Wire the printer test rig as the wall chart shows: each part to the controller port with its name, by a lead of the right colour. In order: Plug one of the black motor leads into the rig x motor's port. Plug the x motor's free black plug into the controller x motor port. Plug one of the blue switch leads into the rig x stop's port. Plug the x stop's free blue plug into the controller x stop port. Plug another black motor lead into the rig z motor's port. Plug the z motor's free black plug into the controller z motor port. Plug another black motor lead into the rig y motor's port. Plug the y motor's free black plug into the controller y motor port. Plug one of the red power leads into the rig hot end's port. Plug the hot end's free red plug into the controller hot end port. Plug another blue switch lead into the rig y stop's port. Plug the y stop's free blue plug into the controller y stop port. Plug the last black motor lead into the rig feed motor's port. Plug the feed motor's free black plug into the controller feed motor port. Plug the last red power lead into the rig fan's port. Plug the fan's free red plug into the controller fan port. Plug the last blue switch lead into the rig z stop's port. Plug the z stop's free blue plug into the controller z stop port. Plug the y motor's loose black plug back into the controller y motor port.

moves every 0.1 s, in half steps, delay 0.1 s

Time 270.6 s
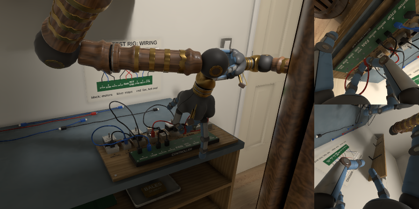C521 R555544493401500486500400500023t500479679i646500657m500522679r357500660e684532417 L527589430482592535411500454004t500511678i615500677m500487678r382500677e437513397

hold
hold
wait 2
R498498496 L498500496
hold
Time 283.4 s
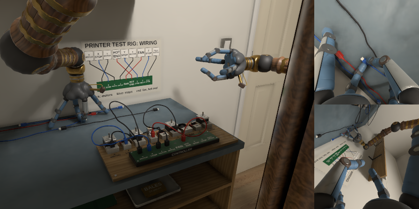C521 R555544493401500486500400500023t500479679i646500657m500522679r357500660e684532417 L416606486500600500564500423006t500512678i627500673m500486678r368500668e425514383

Lr508500505
Lr509500505
hold
Li502500499r506500503
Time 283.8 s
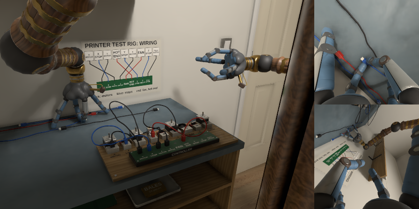C521 R555544493401500486500400500023t500479679i646500657m500522679r357500660e684532417 L416606486500600500564500423006t500512678i627500672m500486678r378500674e425514384

hold
hold
L500494496
L502480496
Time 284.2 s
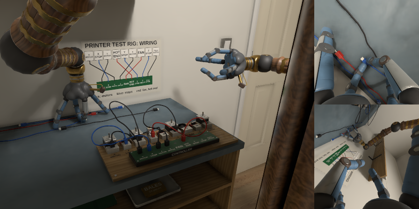C521 R555544493401500486500400500023t500479679i646500657m500522679r357500660e684532417 L416605486500600500564500423006t500512678i629500671m500486678r383500677e425514383

L510454494
L526436488
L558440477500504498500
L587452468500508498500e488506478
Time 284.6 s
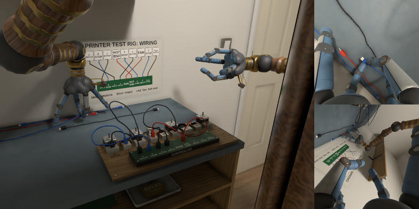C521 R555544493401500486500400500023t500479679i646500657m500522679r357500660e684532417 L421595484499600500564501423006t500512678i629500671m500486678r383500677e421514378

L605462462500510500500e492510480
L611468460498510500500
L615472460498508498500
L615470460
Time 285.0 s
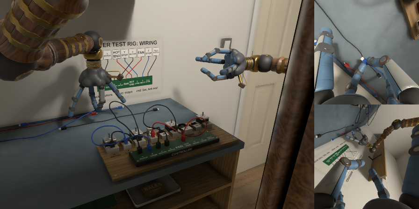C521 R555543493401500486500400500023t500479679i646500657m500522679r357500660e684532417 L444587476499600501559502419006t500512678i629500671m500486678r383500677e421517373

L611464458498506498500e512510506
L605458460498512498500e510500514
L593440470498510498500e510492524
L582422482498508498500e499464542
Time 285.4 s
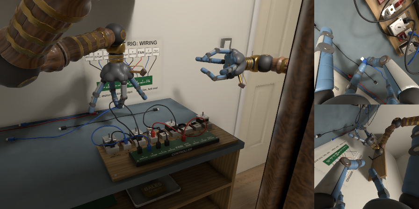C521 R555544493401500486500400500023t500479679i646500657m500522679r357500660e684532417 L465580469499600501554502416006t500512678i629500671m500486678r383500677e422519373

L572416497498506498500e495438558
L566416513498506498500e509442568
L566414523498510498500e523450572
R498498496 L570412525498512498500e531452575
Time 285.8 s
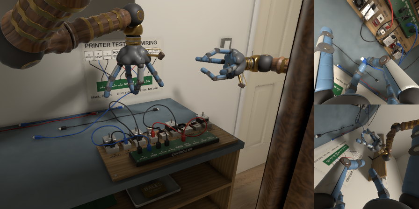C521 R555544493401500486500400500023t500479679i646500657m500522679r357500660e684532417 L483560470499600501549501413006t500512678i629500671m500486678r383500677e423506388

R478500486 L560426521e523446562
R451506469 L542448515e511442546
R419512453 L520470506500502500500e504458526
R395514444 Le502484510
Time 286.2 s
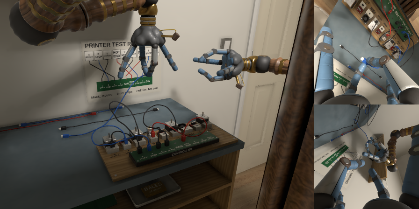C521 R548545489401500486500400500023t500479679i646500657m500522679r357500660e681535417 L495546475499600500545501411006t500512678i629500671m500486678r383500677e426495398

R383512450 L498498496500500498500
R379506462e447524539
R390500474e451516547
R410500482e453512543
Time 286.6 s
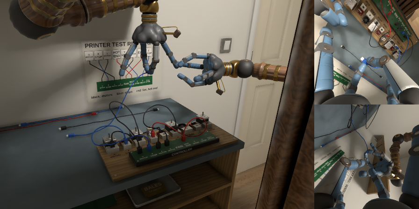C521 R522547479401500486500400500023t500479679i646500657m500522679r357500660e670540424 L495545474500600500545500411006t500512678i629500671m500486678r383500677e426495398

R420500489e455510539
R420498489e451510539
R432496487e457508533
R452498491e470504523
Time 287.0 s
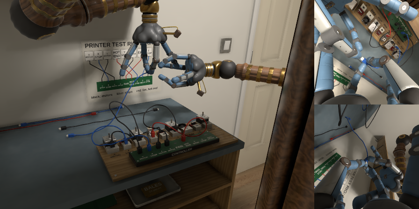C521 R504547477401500486500400500023t500479679i646500657m500522679r357500660e661542431 L495545474500600500545500411006t500512678i629500671m500486678r383500677e426495398

R474498496
R490498498
R496498496r497500497
hold
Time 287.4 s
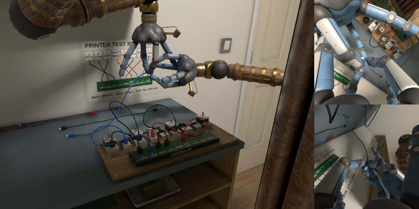C521 R499547476401500486500400500023t500479679i646500657m500522679r357500660e659543433 L494545474500600500545500411006t500512678i627499673m500486678r383500677e426495398

hold
R498500498t500501500m500498500r496500496
R498502498t500505500m500494500r497500497
R498502496
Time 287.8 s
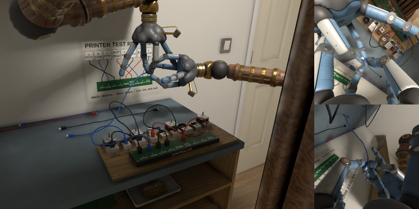C521 R499548476401500487500400500020t500480679i646500657m500520679r357500660e659543432 L495545474500600500545500411006t500512678i626499673m500486678r383500677e426495398

Rt500505500m500494499
Rt500505500m500494499
Rt500505500m500494500
Rt500500499m500497500
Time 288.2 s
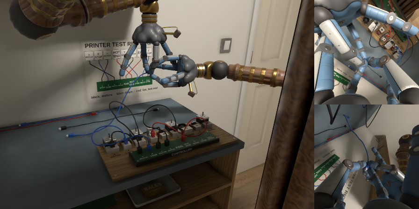C521 R499548476401500487500400500009t500485679i646500657m500514679r358500661e659543432 L495545474500600500545500411006t500512678i626499673m500486678r383500677e426495398

Rt500509495i497500503m500487492r498500498
Rt500518488i494500505m500474481r501500501
Rt500525483i492500506m500466473r505500504
Rt500523484i492500506r507500505 Li502501498r501500500
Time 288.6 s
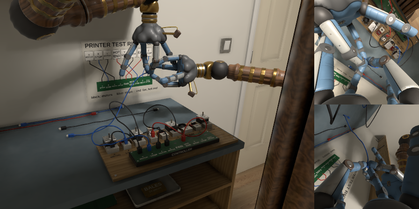C521 R499548476401500487500400500006t500487678i642500661m500512678r360500663e659543432 L495545474500600500545500411006t500512678i626499673m500486678r383500677e426495398

Rt500523485i492500506r508500506
Ri492500505r508500506 Li501501499r501500500
Ri492500505r508500505 L498498498502500498500t500493496i499500500m500511494
Ri492500505r505500503 L496498496506500490500t500498499m500504498e482498482
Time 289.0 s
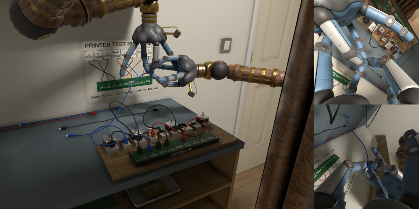C521 R499548476401500487500400500005t500487678i631500669m500512678r370500670e659543432 L495545474501600501545500411006t500512678i624500674m500486678r385500677e426496398

Ri492500505 L494500494512500478500t500501500m500499500
Ri492500504r504500502 L490502492521500458500t500501500i502500499m500499500e460560413
Ri492500504r505500503 L488504490527502442500t500502500m500498500e462600377
Ri493500504r505500503 L486504490531500437500t500502500m500498500e484618366
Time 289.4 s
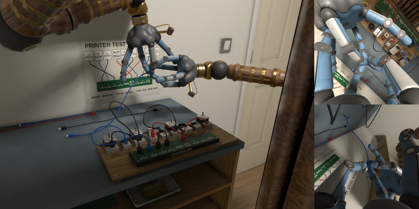C521 R499548476401500486500400500005t500487678i621500674m500512678r375500673e659543433 L494546474529595514545500411010t500514679i624499673m500484679r385500677e418507380

Ri495500503m499466474r504500502 L488506492531500439500t500503500m500497500e510624370
L492508494531500441500t500503500i503500499r496500498e536622381
L494510494531498441500t500503500i512500493r483500491e558618391
Ri499500501r502500501 L494510496531498441500i514501490r479500489e576610407
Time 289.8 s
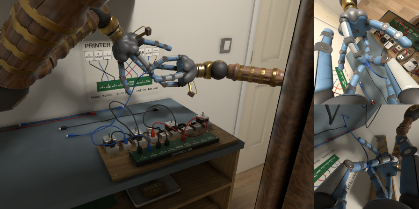C521 R498548476401501486499400500005t500487678i617500677m500512678r379500675e659543433 L493546474563571532545500411016t500517679i627499672m500482679r383500676e421527359

L494512496531500441500i510501493m500499500r480500488
L496514496529500439500i509500493r486500489
L498514496529500439500i508500493r491500493
L500514496531500439500
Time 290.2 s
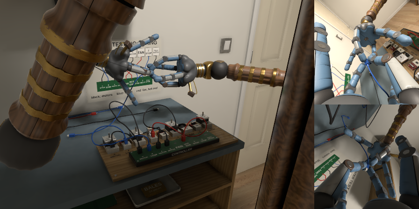C521 R498548476401501486499400500005t500487678i616500677m500512678r381500676e658543433 L493547474587521545546500411018t500519679i642500661m500481679r360500663e447553341

L502512498527500448500i504500496r497500497
L502510498517500464500i503500497r495500496
L502506498508500482500i503500497e516506504
hold
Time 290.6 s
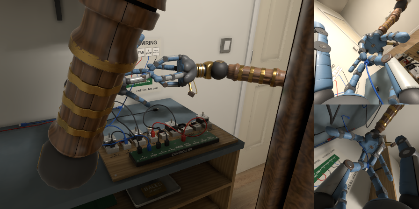C521 R499548476401500486500400500005t500487678i616500677m500512678r381500676e658543433 L493548474588489546546500411018t500519679i641500662m500481679r358500661e459560341

L500498496i503500497r496500496
L500498496500500500500i503500497
Li503500497r497500497
Lt500497500i507500494m500503500r497500497
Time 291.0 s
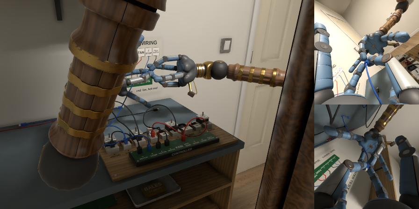C521 R498548476401500486500400500005t500487678i616500677m500512678r381500676e658543433 L493548474588489546546500411018t500519679i638500664m500481679r357500661e459560340

Lt500495500m500504500
Lm500505500
R500498498 Lt500495500m500505500
Lt500495500m500505500
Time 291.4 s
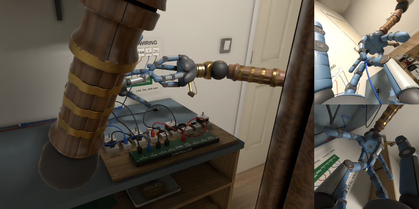C521 R499548476401500486500400500005t500487678i616500677m500512678r381500676e658543433 L493548474588489546546500411010t500514679i645500659m500485679r358500661e459560340

Lt500499499m500502499
Lt500485491i498500502m500523486r498500499
Lt500472481i495500505m500539470r502500502
Lt500466474i491500508m500547459r506500505
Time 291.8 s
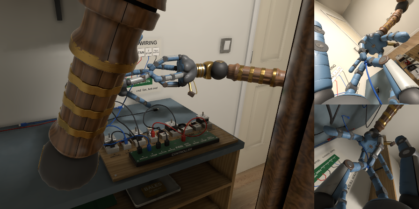C521 R498548476401500486500400500005t500487678i616500677m500512678r381500676e658543433 L493548474588489546546500411005t500512678i644500660m500487679r358500661e459560341

Lt500467475i491500507m500546460r508500506
Li492500506r508500506
Li492500506r507500505
Li492500505r508500505
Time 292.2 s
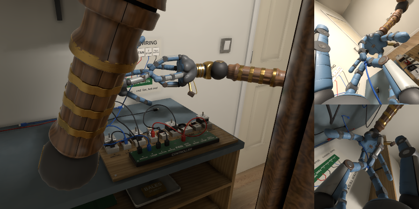C521 R498548476401500486500400500005t500487678i616500677m500512678r381500676e658543433 L493548474588489546546500411004t500511678i634500667m500487679r366500667e459560341

Rt500516491m500475483r501500500
Rt500505498m500492496r501500500 Lr506500504
Rt500499500m500501500r499500500 Li495500503r506500503
Rt500499499m500501500r499500500 Li493500504
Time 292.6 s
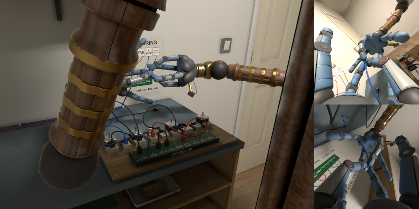C521 R499548476401500486500400500007t500486679i616500677m500513679r382500676e658543433 L493548474588489546546500411004t500511678i627500672m500487679r374500672e459560340

Rt500498499m500501499
Rt500498499m500502499 Lr504500502
Rt500494500i507500496m500507500r494500497 Li498500501r505500502
Rt500494500i517500491m500507500r486500491
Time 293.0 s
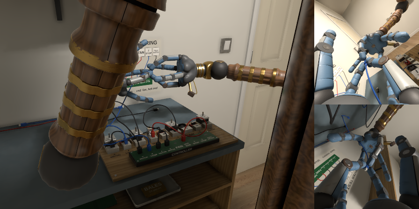C521 R498548476401500486500400500012t500484678i616500677m500515678r381500676e658543433 L493548474588489546546500411004t500511678i621500675m500487679r379500675e459560340

Rt500496501i522500486r481500487
Ri520500486r483500488 Li498500500r502500501
R502498498i511500491r487500490
R512498498i511500491r492500493 Li498500501
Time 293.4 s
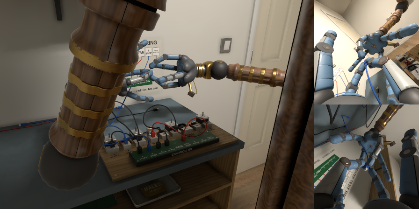C521 R499548476401500486500400500023t500478679i636500666m500522678r361500663e658543433 L493548474588489546546500411004t500511678i618500676m500487679r384500677e459560340

R528498501i507500494r495500496 Li497500501
R558498505e532494477
R586498510i503500497e549488467 L502498496500502502500
R612498514e559484455 L506502490504510512500
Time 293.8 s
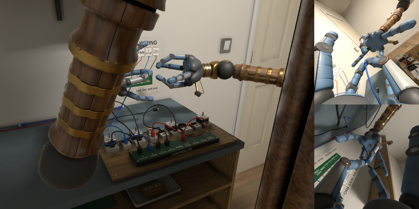C521 R508548477401500487499400500024t500478679i644500660m500522678r354500658e663542429 L493548474588489546546500411004t500511678i615500677m500487679r384500677e459560340

R628494520e561480451 L510508482510520526500
R629488532e557474463 L512512474515532544500
R619482538e546472479 L517516468519542558500
R589480536e530478493 L521518464521546566500
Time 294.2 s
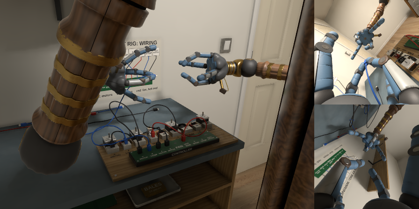C521 R535546483401501488499400500024t500478679i646500658m500522678r354500658e677537419 L496551469595509529527518405004t500511678i615500677m500487679r385500677e449554345

R560482525e516486502 L523516462521548566500
R528490511e506492504 L523516460521548566500
R508496502 L525518460521548568500
L527518458521548568500
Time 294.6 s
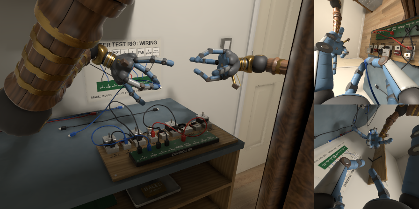C521 R546543488401501487499400500024t500478679i646500657m500522678r354500658e682533417 L501558460584554500478535409004t500511678i615500677m500487679r385500677e432539356

L529518459521548566500e459424569
L529518459521548566500
L529520459519548564500
L529526461519546562500
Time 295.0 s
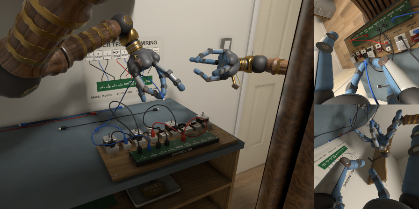C521 R546544488401500486500400500024t500478679i646500657m500522678r354500658e682534417 L506564451543589488431524431004t500511678i615500677m500487679r385500677e423524369

L525536462517540556500
L517554472513528538500
L508572482508516520500e516502516
L502578490502506508500e514516500
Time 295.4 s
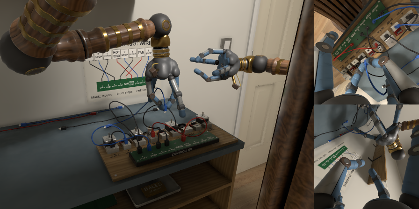C521 R547544488401500486500400500024t500478679i646500657m500522678r354500658e682534417 L509577444505600493411501455004t500511678i615500677m500487679r385500677e425515383

L500570496e512522492
L500550496
L500530498
L500512496
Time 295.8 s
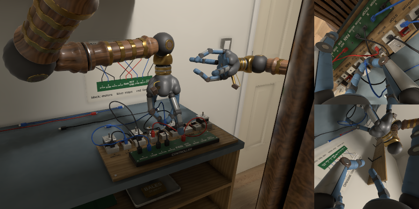C521 R546544488401500486500400500024t500478679i646500657m500522678r354500658e682534417 L509588444504600492411500455004t500511678i615500677m500487679r385500677e427518382

hold
L498498498
hold
hold
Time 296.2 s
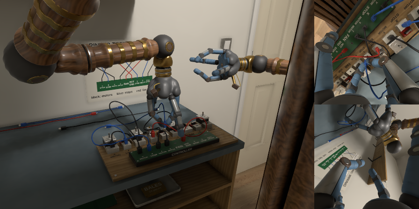C521 R546544488401500486500400500024t500478679i646500657m500522678r354500658e682534417 L509589444504600493411500455004t500511678i615500677m500487679r385500677e427519381

hold
L500500498
L500508498
L500518498
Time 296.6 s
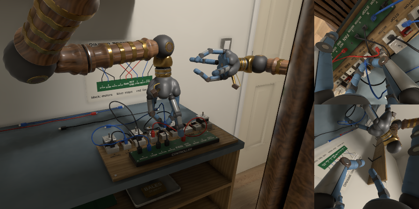C521 R546544488401500486500400500024t500478679i646500657m500522678r354500658e682534417 L509590444504600493411500455004t500511678i615500677m500487679r385500677e428519381

L498520498
L498518498
L498514496
L500510496
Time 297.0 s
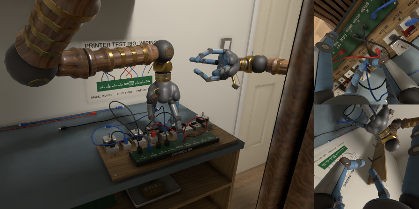C521 R546544488401500486500400500024t500478679i646500657m500522678r354500658e682534417 L509594444504600492411500455004t500511678i615500677m500487679r385500677e428520381

L500508498
L500510498
hold
hold
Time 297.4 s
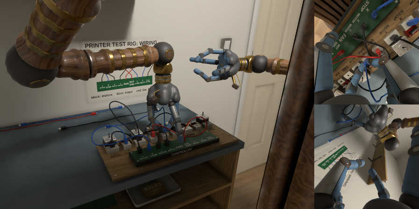C521 R547543488401500486500400500024t500478679i646500657m500522678r354500658e682534417 L509596444504600493411500455004t500511678i615500677m500487678r385500677e429521380

L498510498
L500512498
L500514496
L500514496
